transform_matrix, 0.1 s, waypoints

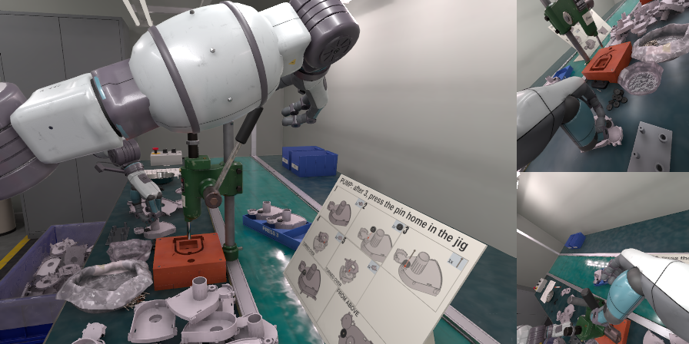R 945 -225 1202, -45 79 -42, 88 31 -36, 72, tips 21 11 153, 30 104 155, 6 104 154. L 653 192 811, -2 -3 -100, -72 70 -1, 0, tips 24 -48 133, 28 -65 135, 9 -55 81. Base. Camera 724 -904 1231, 26 94 -23, 96 -27 1
right matrix: 0.150 0.881 -0.448 0.945 0.532 0.310 0.788 -0.225 0.833 -0.357 -0.422 1.202; gripper: 0.072; thumb: 0.021 0.011 0.153; index: 0.030 0.104 0.155; middle: 0.006 0.104 0.154
left matrix: -0.695 -0.719 -0.017 0.653 -0.718 0.695 -0.030 0.192 0.033 -0.008 -0.999 0.811; gripper: 0.000; thumb: 0.024 -0.048 0.133; index: 0.028 -0.065 0.135; middle: 0.009 -0.055 0.081
base: 0.000 0.000 0.000

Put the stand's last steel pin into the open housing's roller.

right matrix: 0.148 0.882 -0.448 0.944 0.536 0.308 0.786 -0.225 0.831 -0.357 -0.427 1.202; gripper: 0.073; thumb: 0.021 0.010 0.153
left matrix: -0.695 -0.719 -0.011 0.653 -0.719 0.694 -0.033 0.192 0.032 -0.015 -0.999 0.811; thumb: 0.024 -0.050 0.132; index: 0.029 -0.062 0.134
